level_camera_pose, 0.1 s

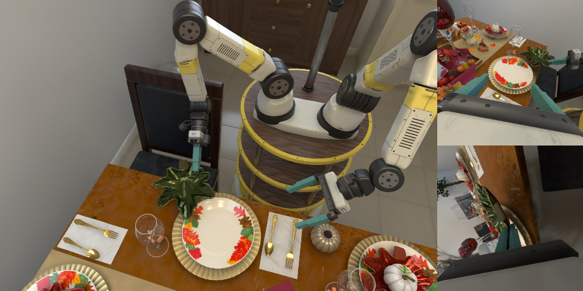R -90 947 612, -6 50 -86, 23 85 48, 3. L 233 796 376, -80 60 -7, -5 5 100, 110. Camera 1043, 0 79 61, 100 0 0
R477737403494550414523585548003 L558699344420560493495505600110

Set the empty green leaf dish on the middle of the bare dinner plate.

R488737394505550413516585550000
